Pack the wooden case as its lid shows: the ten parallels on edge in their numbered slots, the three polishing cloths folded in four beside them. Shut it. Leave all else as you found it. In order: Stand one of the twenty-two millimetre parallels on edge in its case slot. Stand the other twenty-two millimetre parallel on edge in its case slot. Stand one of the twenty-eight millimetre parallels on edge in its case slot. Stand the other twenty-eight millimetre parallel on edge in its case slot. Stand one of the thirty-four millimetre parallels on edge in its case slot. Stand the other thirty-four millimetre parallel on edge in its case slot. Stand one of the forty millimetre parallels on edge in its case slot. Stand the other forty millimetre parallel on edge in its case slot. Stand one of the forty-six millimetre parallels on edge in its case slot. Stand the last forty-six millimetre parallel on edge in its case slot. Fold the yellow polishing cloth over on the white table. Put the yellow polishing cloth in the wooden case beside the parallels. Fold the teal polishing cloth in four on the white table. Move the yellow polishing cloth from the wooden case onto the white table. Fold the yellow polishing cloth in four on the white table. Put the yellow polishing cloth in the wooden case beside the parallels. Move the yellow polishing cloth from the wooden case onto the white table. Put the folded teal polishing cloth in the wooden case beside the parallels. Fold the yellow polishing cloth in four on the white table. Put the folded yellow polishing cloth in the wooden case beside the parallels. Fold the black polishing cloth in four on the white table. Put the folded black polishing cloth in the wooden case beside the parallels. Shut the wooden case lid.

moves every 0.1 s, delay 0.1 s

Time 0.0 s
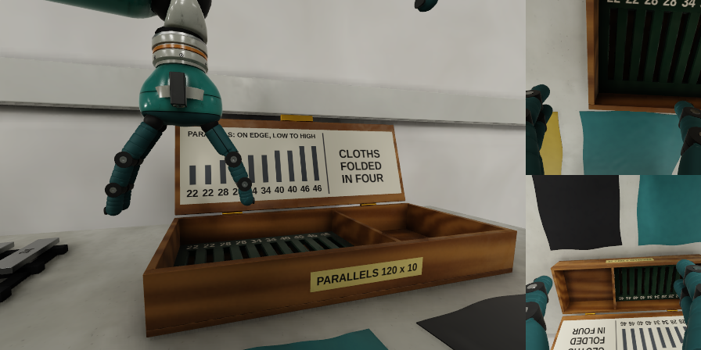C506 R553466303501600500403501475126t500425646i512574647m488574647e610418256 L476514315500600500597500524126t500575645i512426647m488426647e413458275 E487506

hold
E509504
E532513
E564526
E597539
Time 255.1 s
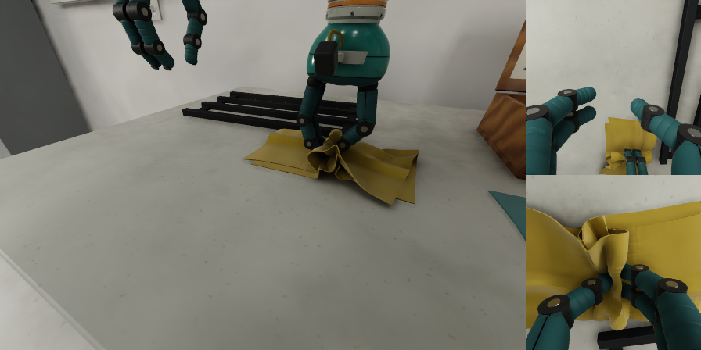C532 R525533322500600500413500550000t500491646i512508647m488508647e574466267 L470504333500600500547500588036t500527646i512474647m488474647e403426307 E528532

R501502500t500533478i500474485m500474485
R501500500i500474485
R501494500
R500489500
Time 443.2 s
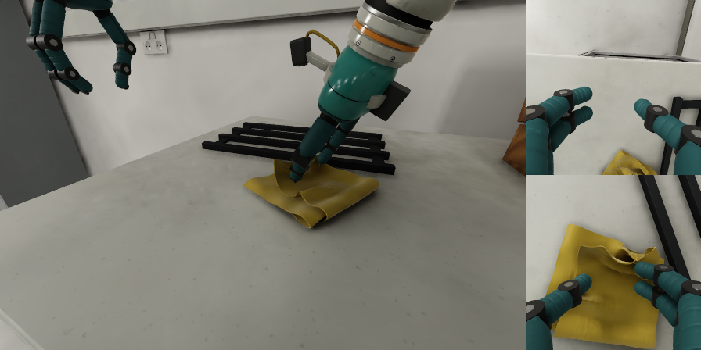C526 R518533318476589540557480579045t500468646i512530647m488530647e585443258 L441508331500600500541500591044t500531646i512470647m488470646e383441284 E525526

R491501505e494503504
R492500505e493502504
R492502504e493502504
R492502505e493503504
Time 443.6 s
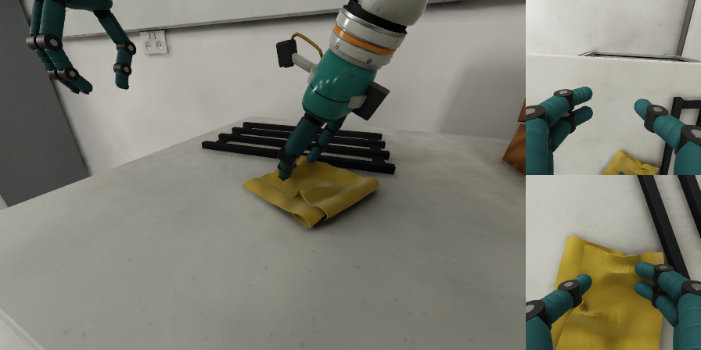C526 R514533320476589539557480580045t500468646i512530647m488530647e582444260 L441508331500600500541500591044t500531646i512470647m488470646e383441285 E525526

R493501505e494502503
R495501503e495501502
Re498500501
R499500501
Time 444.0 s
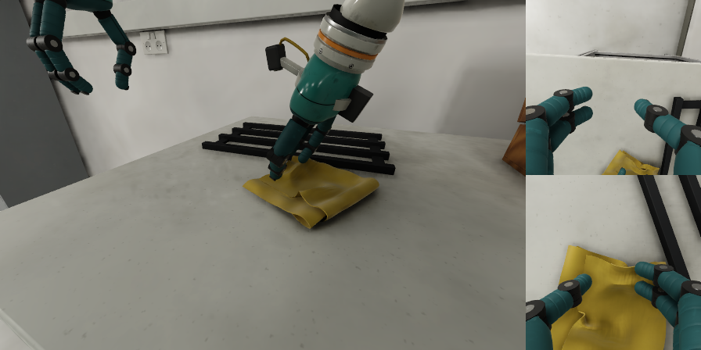C526 R512534322476589540557480580045t500468646i512530647m488530647e579446262 L441508331500600500541500591044t500531646i512470647m488470646e383441285 E525526

hold
hold
hold
R500499500
R500498500
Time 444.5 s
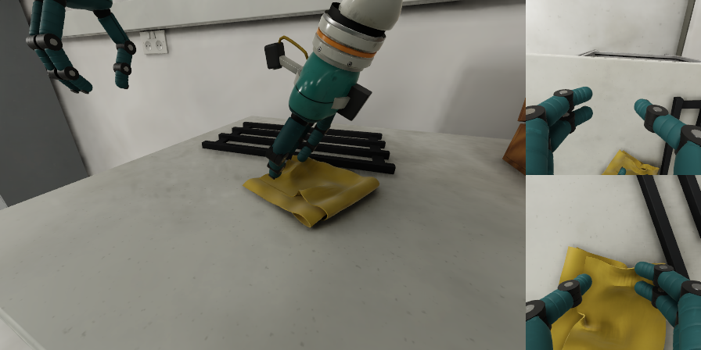C526 R511534322476588540557480579045t500468646i512530647m488530647e579445262 L441508332500600500541500591044t500531646i512470647m488470646e383441285 E525526

R500494500
R500491500
R501489499498500500500
R503487499497499498500t500499500i500501500m500501500
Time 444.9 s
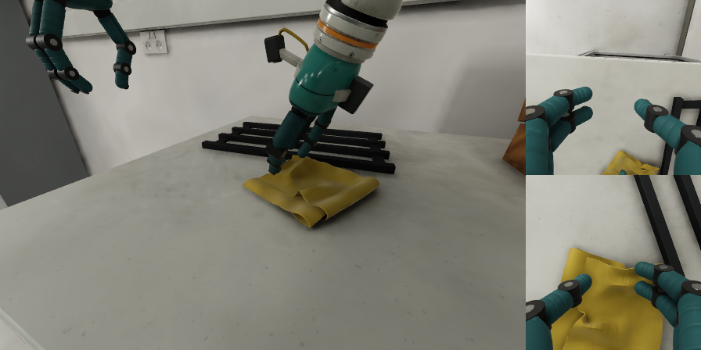C526 R511531322476589540557480579045t500468646i512530647m488530647e579444261 L441508332500600500541500591044t500531646i512470647m488470646e383441285 E525526

R505487498494499495500
R506488496491500493500t500498500i500502500m500502500
R507488495489500492500
R508488495488500491500t500498500i500502500m500502500e488494502
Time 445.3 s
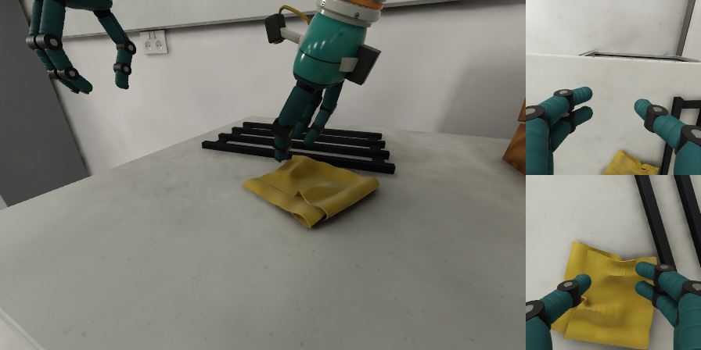C526 R513526321481593531556484581047t500467646i512531647m488531647e578441261 L440508332500600500541500591044t500531646i512470647m488470646e383441285 E525526

R509488495487500491500e485494503
R508488495487499491500t500498500i500502500m500502500
R508491495488499492500t500499500
R506491497490500493500
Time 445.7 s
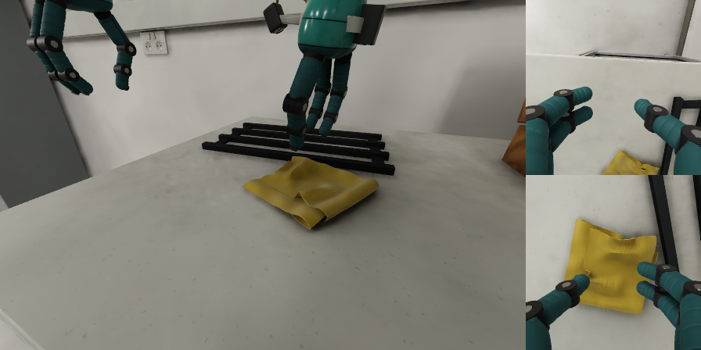C526 R518521318494599513554492584050t500466645i512533647m488533647e573440262 L441508331500600500541500591044t500531646i512470647m488470646e383441285 E525526

R504494498494500495500
R502497499497500497500
R501499499
hold
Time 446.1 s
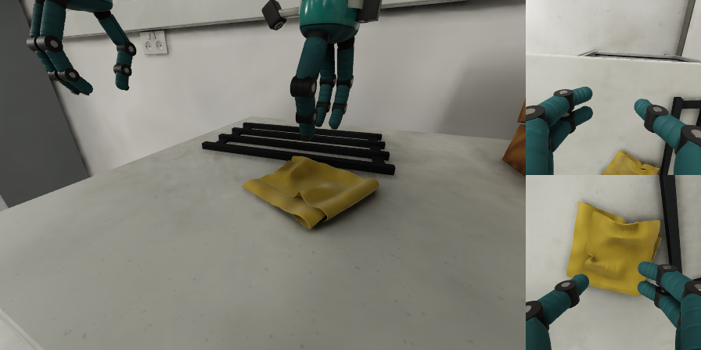C526 R520518317501600503553497584052t500465645i512534647m488534647e569440263 L441508331500600500541500591044t500531646i512470647m488470646e383441285 E525526

hold
hold
R500501500500501500500
R500503500500502500500
R500509500500505500500
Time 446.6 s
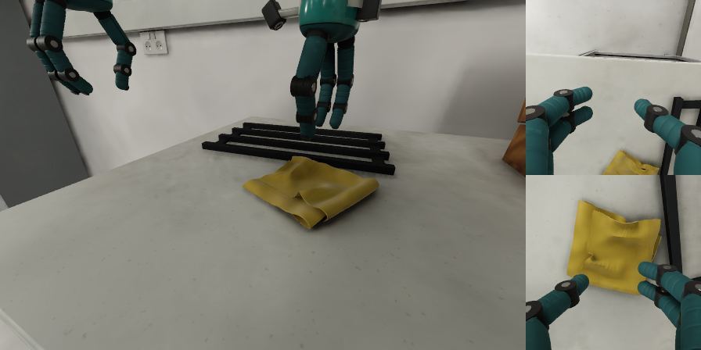C526 R520518316502600502554497584052t500465645i512534647m488534647e568440263 L440508331500600500541500591044t500531646i512470647m488470646e383441285 E525526

R500514501500509500500
R500517501500511500500
R500519500500513500500
R500520500500513500500
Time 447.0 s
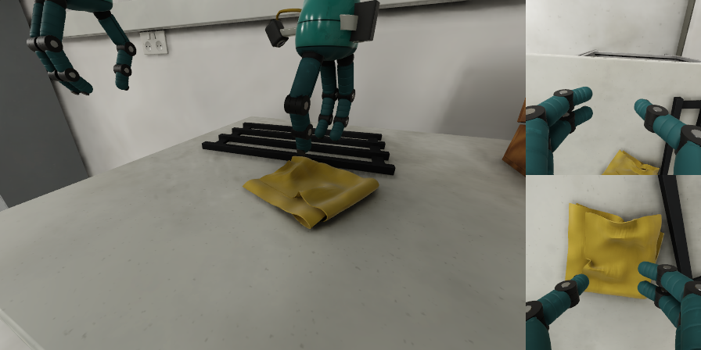C526 R520524317502600502563497577052t500465645i512534647m488534647e568442264 L440508331500600500541500591044t500531646i512470647m488470646e383441285 E525526

R500519500500511500500e496506503
R500516500500508500500e497505502
R500513500500505500500e498506502
R500511501500503500500e499505501
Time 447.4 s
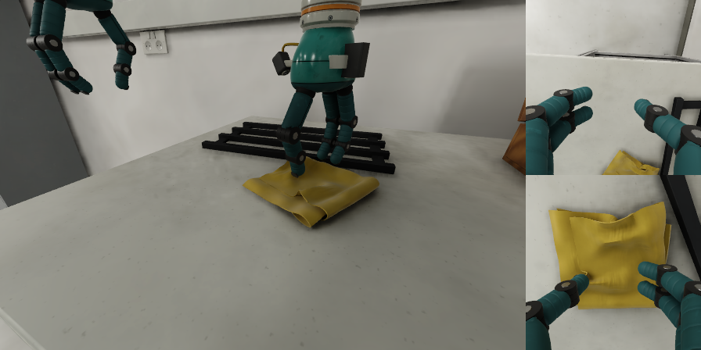C526 R520532317502600502575497566052t500465645i512534647m488534647e566445266 L440508332500600500541500591044t500531646i512470647m488470646e383441285 E525526

R500511500e499506502
R500509500e500505501
R500508500e499504501
R500508500
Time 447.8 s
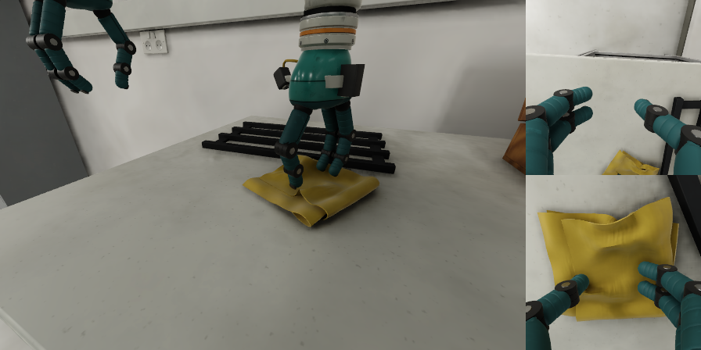C526 R520536317502600502577497564052t500465645i512534647m488534647e566448266 L440508332500600500541500591044t500531646i512470647m488470646e383441285 E525526

R500508500
hold
R500503500
hold
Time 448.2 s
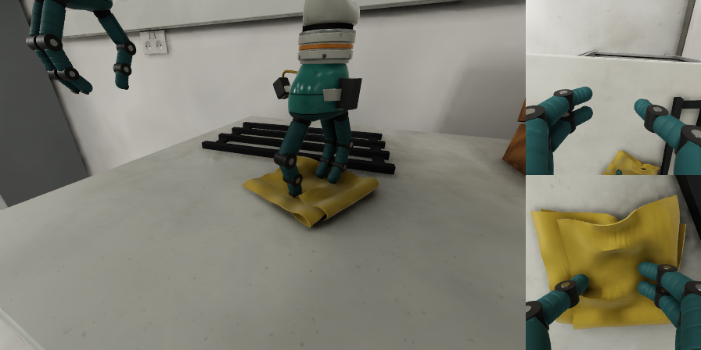C526 R520539317502600502577497564052t500465645i512534647m488534647e565449267 L441508331500600500541500591044t500531646i512470647m488470646e383441285 E525526

hold
Rt500504501i500495500m500495500
Rt500505500
Ri500494500m500495500
Rt500506500i500494500m500494500
Ri500494500m500494500
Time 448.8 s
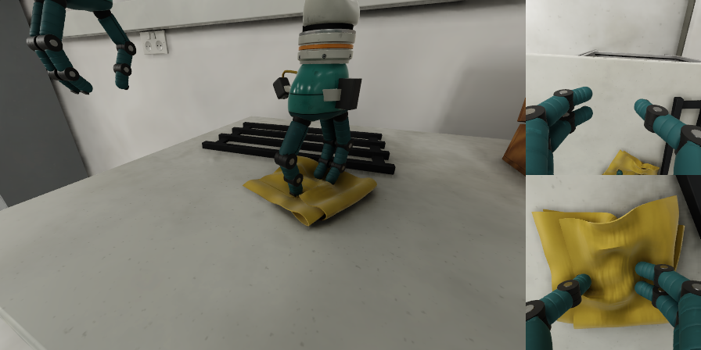C526 R520539317502600502577497564045t500468646i512530647m488530647e565450267 L440508332500600500541500591044t500531646i512470647m488470646e383441285 E525526

Rt500505500i500494500m500494500
Rt500505500i500494500m500494500
Rt500505500i500494500m500494500
Rt500505500i500494500m500494500
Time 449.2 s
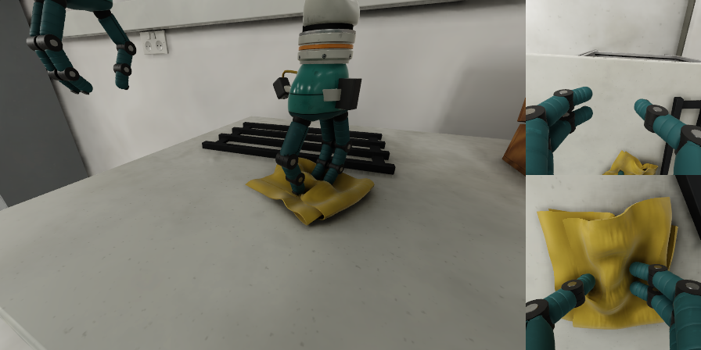C526 R520539317502600502577497564035t500473646i512524647m488525647e565450267 L441508332500600500541500591044t500531646i512470647m488470646e383441285 E525526

Rt500505500i500494500m500494500
Rt500505500i500494500m500494500
Rt500505500i500494500m500494500
Rt500505500i500494500m500494500
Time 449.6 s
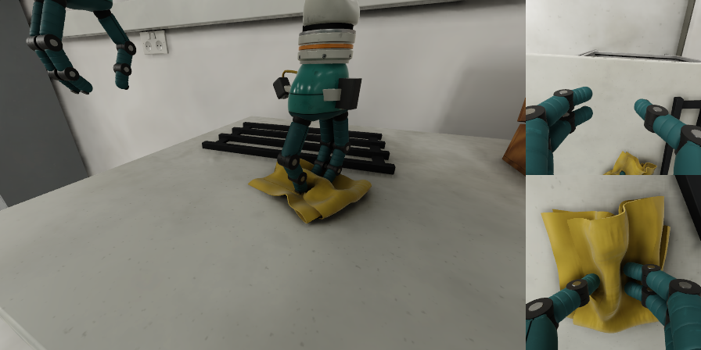C526 R520539317502600502577497564024t500478646i512518647m488518647e565450267 L441508332500600500541500591044t500531646i512470647m488470646e383441285 E525526

Rt500505500i500494500m500494500
Rt500505500i500494500m500494500
Rt500506500i500494500m500494500
Rt500506499i500494499m500493499
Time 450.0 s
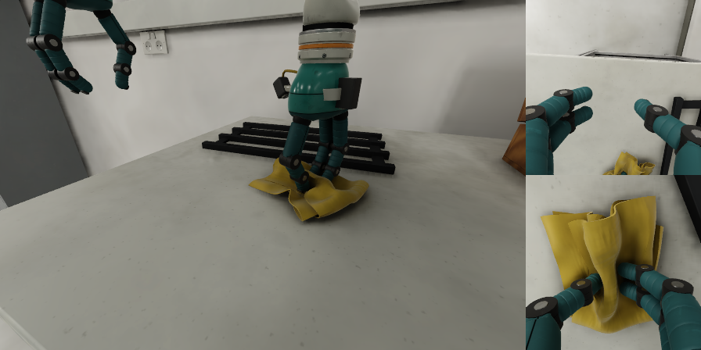C526 R520539317502600502577497564014t500482646i512512647m488513647e565449267 L441508332500600500541500591044t500531646i512470647m488470646e383441285 E525526

Rt500502499i500493499m500493499
Ri500493499m500493499
Rm500498499
Ri500494499
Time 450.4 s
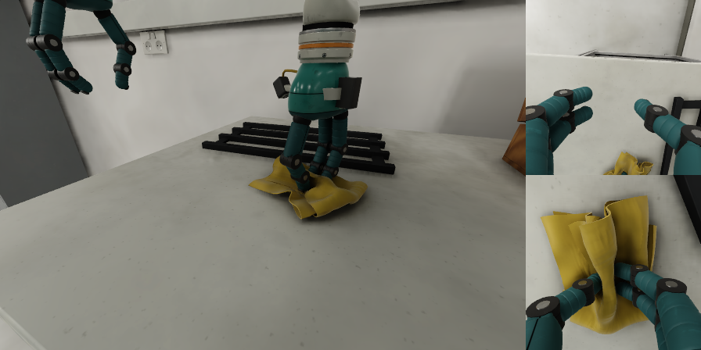C526 R520539317502600502577497564009t500482646i512507647m488509647e565449267 L441508332500600500541500591044t500531646i512470647m488470646e383441285 E525526

Rt500503499i500498499m500497499
R500503499t500506498i500496498m500494498
Rt500509497i500494497m500492498
Rm500492497
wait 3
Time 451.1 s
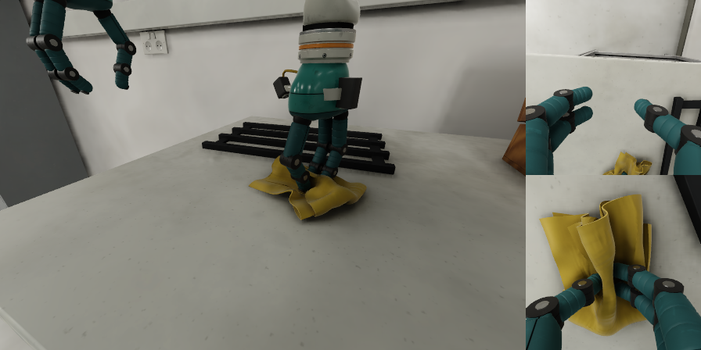C526 R520539317502600502577497564006t500483645i512505647m488507646e565449267 L441508332500600500541500591044t500531646i512470647m488470646e383441285 E525526

Rm500494498
hold
Rt500509497i500493497
Rm500493497
R500501499
R500499499
R500497500
R500494500
R500491500
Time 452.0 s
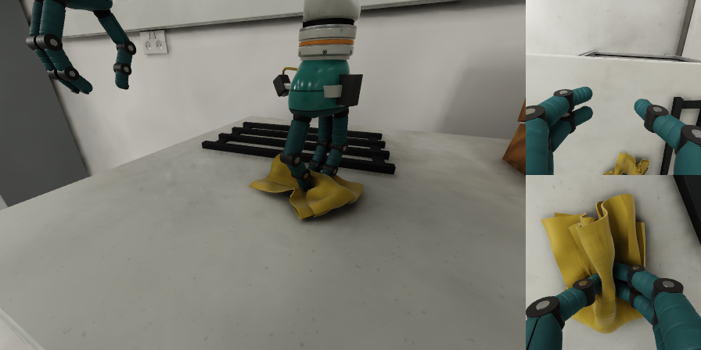C526 R520538317502600502577497564004t500484645i512504646m488506646e566449267 L441508332500600500541500591044t500531646i512470647m488470646e383441285 E525526

R500489500t500509497
R500489500
R500488500
R500487500
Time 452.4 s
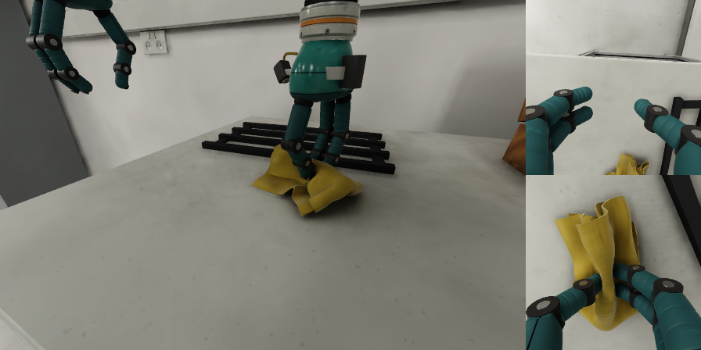C526 R520533317502600502577497564004t500484645i512504646m488506646e566447266 L441508332500600500541500591044t500531646i512470647m488470646e383441285 E525526

R500487500
R500488500
R500489500
R500492500
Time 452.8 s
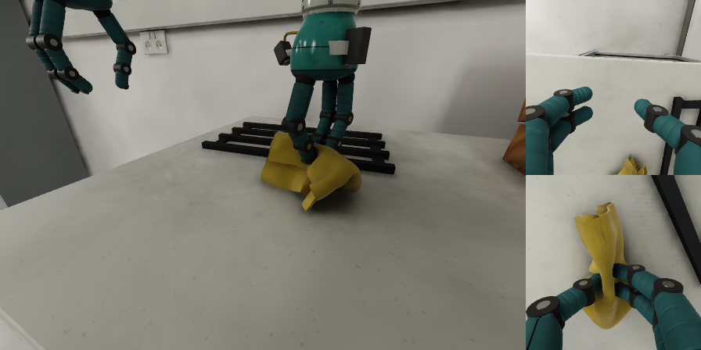C526 R520527317502600502577497564004t500484645i512504646m488506646e567444265 L441508332500600500541500591044t500531646i512470647m488470646e383441285 E525526

R500496500
R500498500
hold
hold
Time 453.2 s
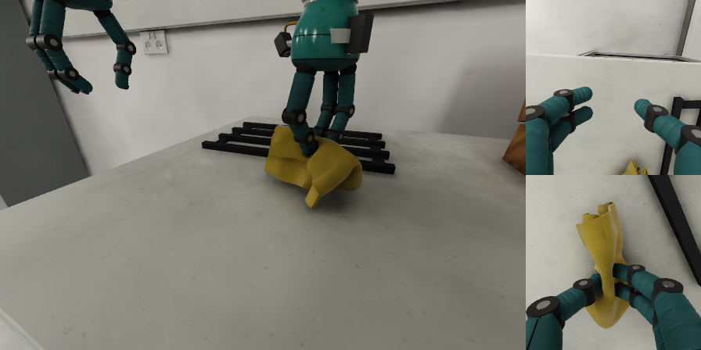C526 R520525317502600502577497564004t500484645i512504646m488506646e567443265 L441508332500600500541500591044t500531646i512470647m488470646e383441285 E525526

hold
hold
hold
hold
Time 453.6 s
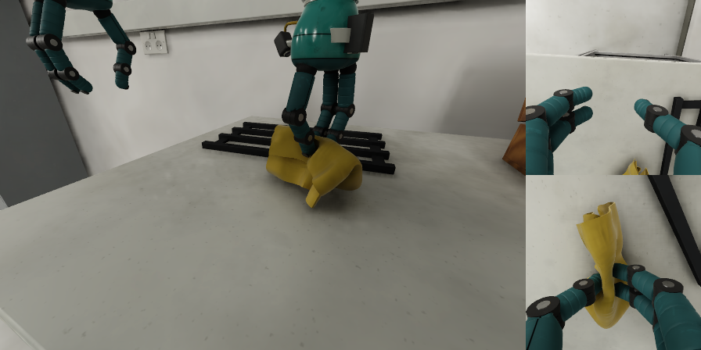C526 R520525317502600502577497564004t500484645i512504646m488506646e567443265 L441508332500600500541500591044t500531646i512470647m488470646e383441285 E525526

hold
R500499500
R500497500500499500500e500496498
R501493500500497500500e499493498
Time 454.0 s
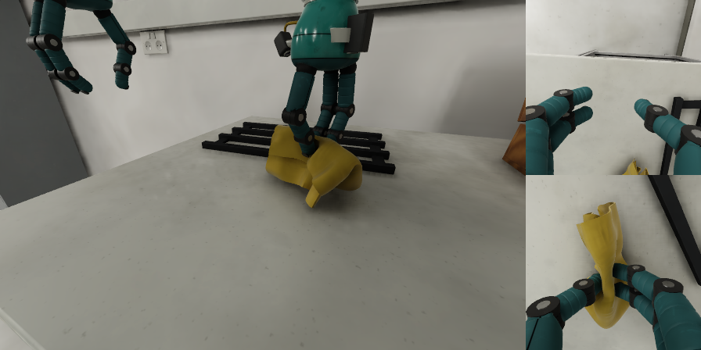C526 R520525317502600502577497564004t500484645i512504646m488506646e567443265 L441508332500600500541500591044t500531646i512470647m488470646e383441285 E525526

R501488500500495500500
R502483499500493500500
R503479499500491500500
R504479499500490500500
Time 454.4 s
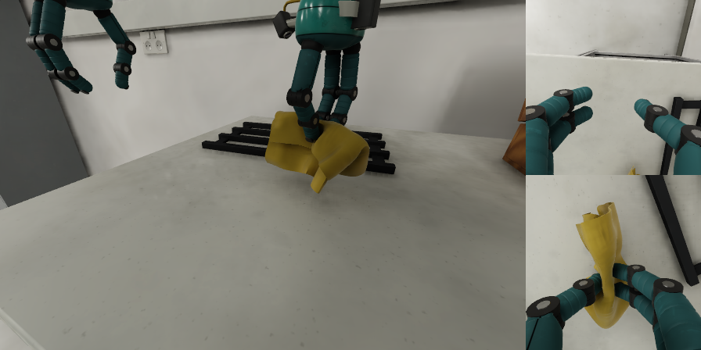C526 R521519317502600502571497570004t500484645i512504646m488506646e568439263 L441508332500600500541500591044t500531646i512470647m488470646e383441285 E525526

R506480499500490500500
R510481497500489500500
R514482496500488500500
R516484496500488500500
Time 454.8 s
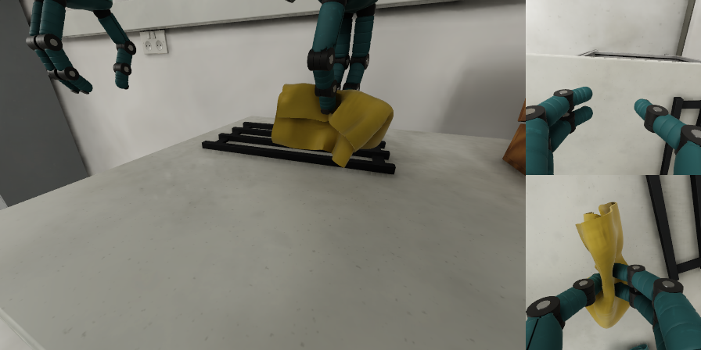C526 R524510316502600502559497581004t500484645i512504646m488506646e571436261 L441508332500600500541500591044t500531646i512470647m488470646e383441285 E525526

R517485496500488500500e514490490
R515487496500490500500e512493492
R511490497500492500500e510496494
R507494498500495500500
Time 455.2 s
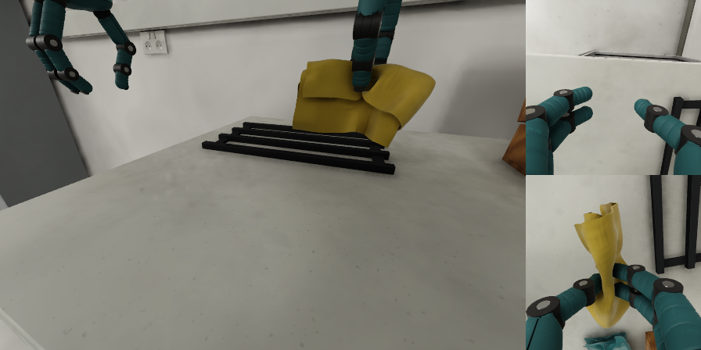C526 R531504314501600503545497589004t500484645i512504646m488506646e578433257 L441508332500600500541500591044t500531646i512470647m488470646e383441285 E525526

R504499498499497500500
R501497500
hold
hold
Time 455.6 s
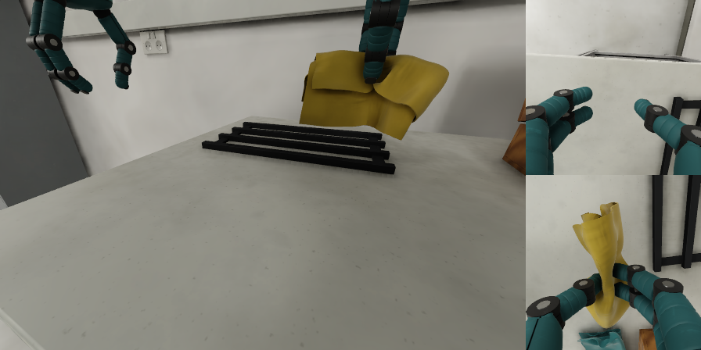C526 R532503313501600502541497591004t500484645i512504646m488506646e579432256 L441508332500600500541500591044t500531646i512470647m488470646e383441285 E525526

R500500500
B500498500
B500495500
B501491500
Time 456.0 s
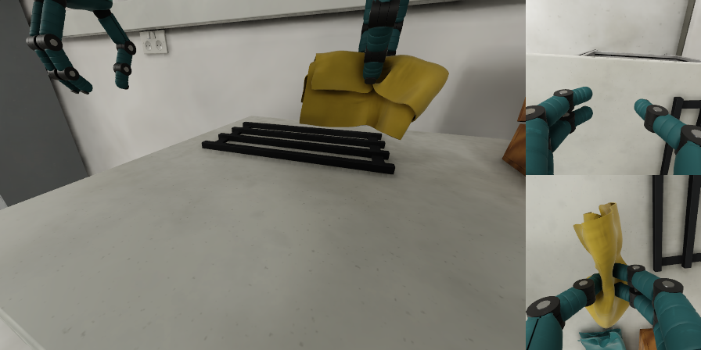C526 R532503313501600502541498591004t500484645i512504646m488506646e580432256 L441508331500600500541500591044t500531646i512470647m488470646e384441284 E525526

B501488500
B501484500
B501481500
B502478500
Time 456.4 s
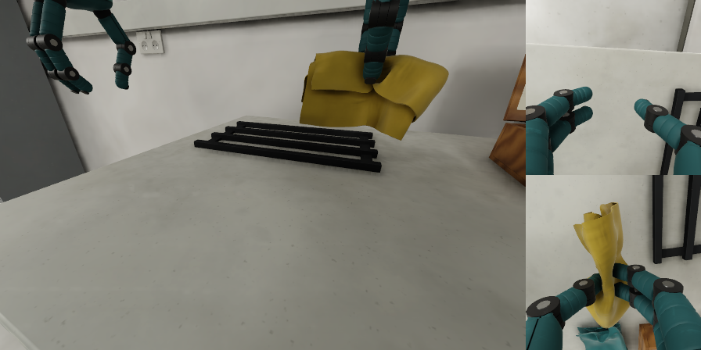C526 R534499317501600502543497590004t500484645i512504646m488506646e579428259 L443505337500600500543500590044t500531646i512470647m488470646e384437291 E525526

B502476500
B502473500
B502470500
B502468500
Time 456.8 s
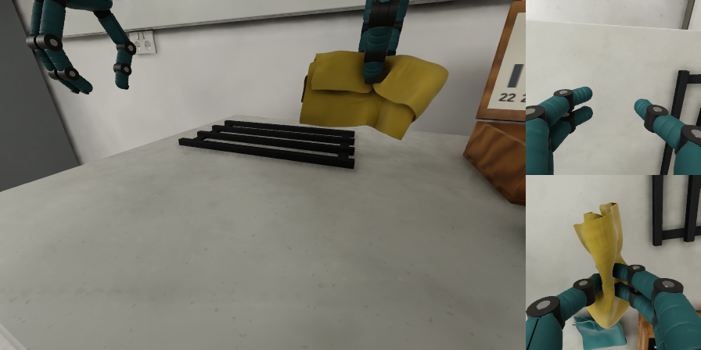C526 R532503314501600502542498591004t500484645i512504646m488506646e577432257 L441508333500600500542500591044t500531646i512470647m488470646e382441287 E525526

B502466500
B503465500
B503464500
B503463500
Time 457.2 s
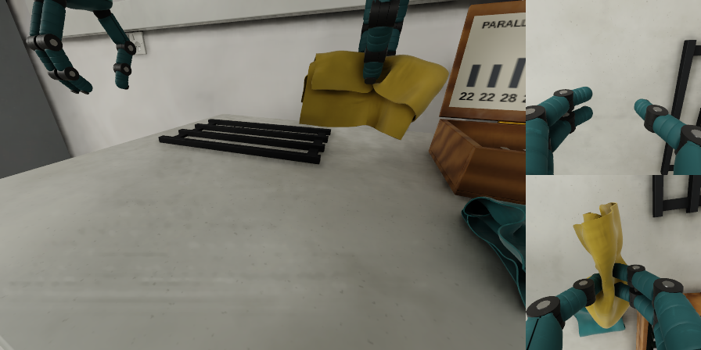C526 R537499315501600502542497591004t500484645i512504646m488506646e582428259 L445504334500600500542500591044t500531646i512470647m488470646e386437288 E525526

B502462500
B502461500
B503461500
B503462500
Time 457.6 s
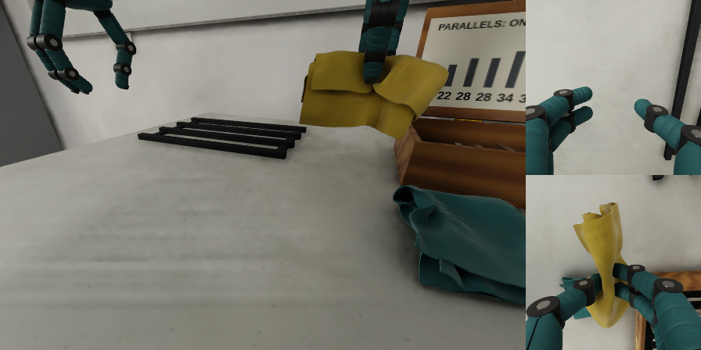C527 R531500319501600502543497590004t500484645i512504646m488506646e574429262 L439505339500600500543500590044t500531646i512470647m488470646e379438295 E525526

B503463500
B503464500
B502465500
B502467500
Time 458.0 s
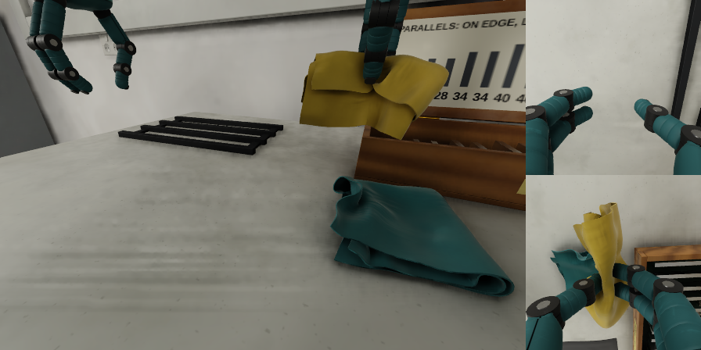C526 R535502318501600502542497590004t500484645i512504646m488506646e580431261 L444507337500600500543500590044t500531646i512470647m488470646e384440292 E525526

B502469500
B502471500
B502473500
B502476500
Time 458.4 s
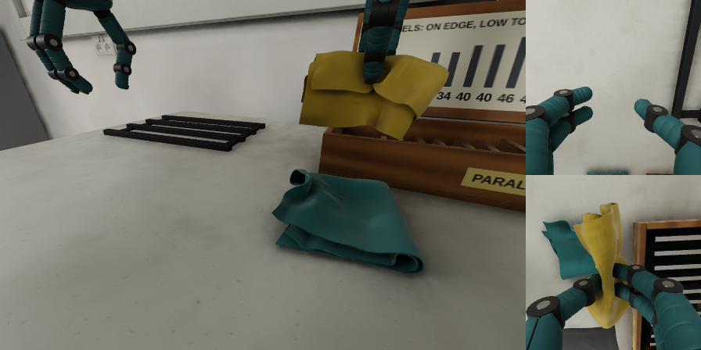C527 R534500316501600502542497591004t500484645i512504646m488506646e579429259 L442505335500600500542500591044t500531646i512470647m488470646e384438289 E525526

B502479500
B501482500
B501485500
B501488500
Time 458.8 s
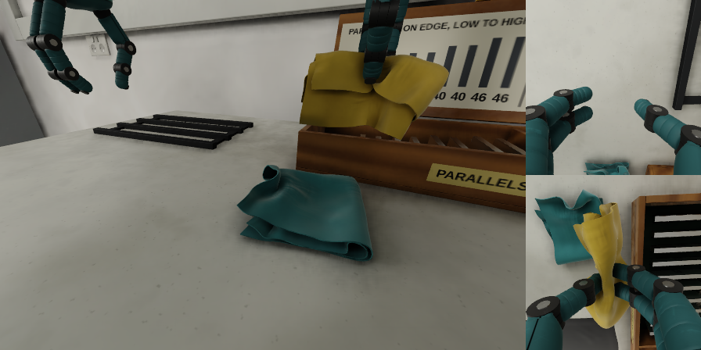C526 R531501317501600502542498591004t500484645i512504646m488506646e577430259 L439506335500600500542500591044t500531646i512470647m488470646e381439289 E525526

B501492500
B500496500
hold
hold
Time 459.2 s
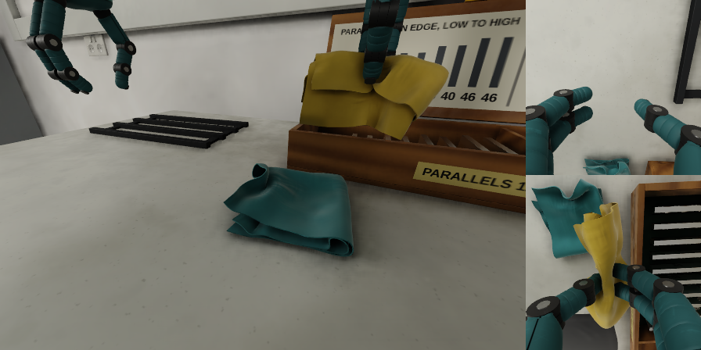C526 R528497315501600502542498591004t500484645i512504646m488506646e574426257 L436502334500600500542500591044t500531646i512470647m488470646e379435288 E525526

hold
hold
hold
E492500
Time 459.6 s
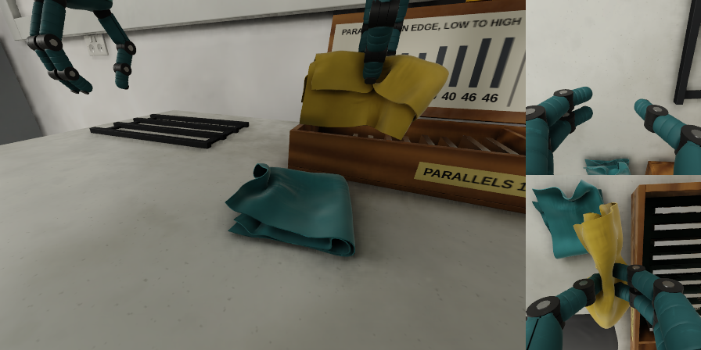C526 R528497315501600502542497591004t500484645i512504646m488506646e574426257 L437502334500600500542500591044t500531646i512470647m488470646e379435288 E525526

E470500
E437500
E404500
E380500
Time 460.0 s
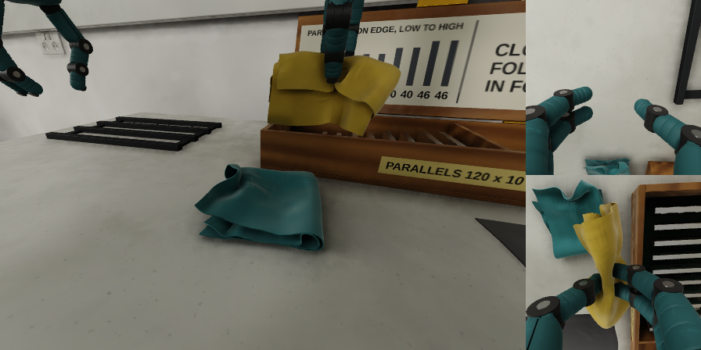C526 R522500320501600502533497594004t500484645i512504646m488506646e574429267 L429505330500600500533500594044t500531646i512470647m488470646e376438278 E516526

E371500
E377500
E399500
E434500
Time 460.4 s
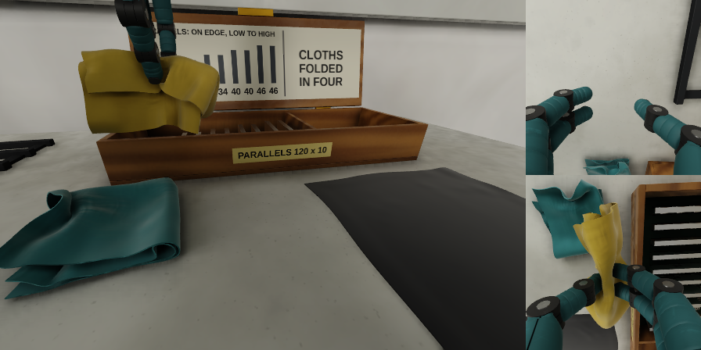C526 R467496316500600502481497598004t500484645i512504646m488506646e539425297 L382501278500600500481500598044t500531646i512470647m488470646e363434206 E485526

hold
hold
hold
hold
